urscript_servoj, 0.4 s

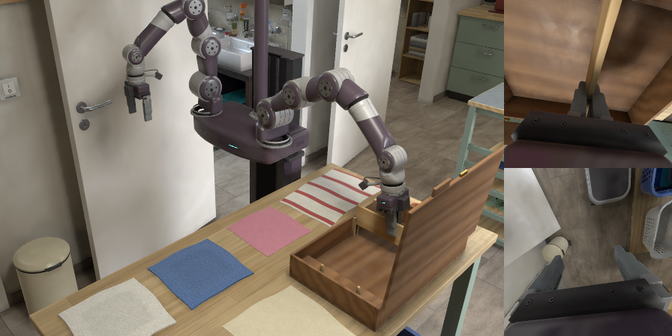R joints 14 -5 13 122 0 50 -14, 327 -251 235, 0 0 -100, 0 100 0, 94. L joints 84 50 3 78 -1 39 6, 113 723 93, 0 18 -98, -100 2 0, 12. Torso joints 752. Base. Camera 1258 1303 953, -62 -63 -47, -72 70 0
servoj([0.2363, -0.0788, 0.2225, 2.1251, 0.0006, 0.8740, -0.2368]) # right
rq_move(0) # right
servoj([1.4674, 0.8680, 0.0592, 1.3596, -0.0243, 0.6756, 0.1033]) # left
rq_move(223) # left
set_torso([0.752])
set_base([0.000, 0.000, 0.0000])

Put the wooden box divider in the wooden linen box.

servoj([0.2362, -0.0800, 0.2224, 2.1260, 0.0005, 0.8741, -0.2367]) # right
servoj([1.4681, 0.8781, 0.0629, 1.3551, -0.0314, 0.6662, 0.1056]) # left
rq_move(255) # left
set_base([0.000, 0.000, -0.0005])
